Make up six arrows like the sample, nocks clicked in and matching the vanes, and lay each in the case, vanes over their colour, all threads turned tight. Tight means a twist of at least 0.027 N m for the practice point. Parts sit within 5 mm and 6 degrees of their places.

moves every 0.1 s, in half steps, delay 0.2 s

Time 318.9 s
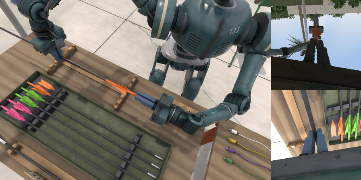C560 R432625361500600500454500411007e474551420 L513621319411500546455476414007e627640324

hold
hold
hold
L506500497
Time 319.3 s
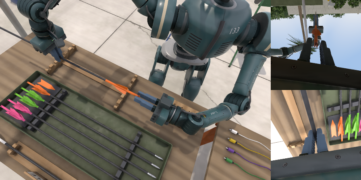C560 R432625361500600500454500411007e474551420 L513621319411500546455476414020e627640324

L515500494
R502500498500494500500 L530502487500500498500
R503500495500484500500 L549502478499500494500
R509502491500468500500 L565510478493500483500
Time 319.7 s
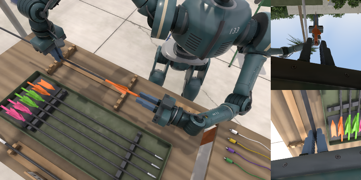C560 R432625361500600500454500411007e474551420 L515621318411500546455476414020e629641323

R512506486500448500500 L577522488486500464500
R516508483500434500500 L585532499482498446500
R517508481500430500500 L592540504476496433500
R521508477498428500500 L600544507472496423500
